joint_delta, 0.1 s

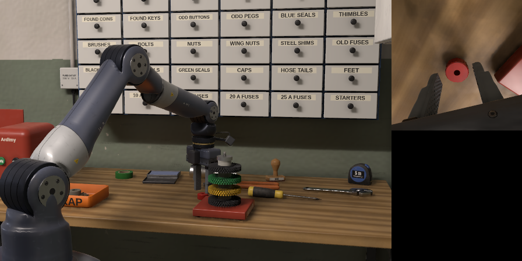R joints 13 51 58 0 71 15, 618 -128 34, -1 0 -100, -47 -88 0, 44. Torso joints 448. Camera -778 -781 406, 89 43 -13, 44 -90 0

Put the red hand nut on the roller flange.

R500512508500480500500
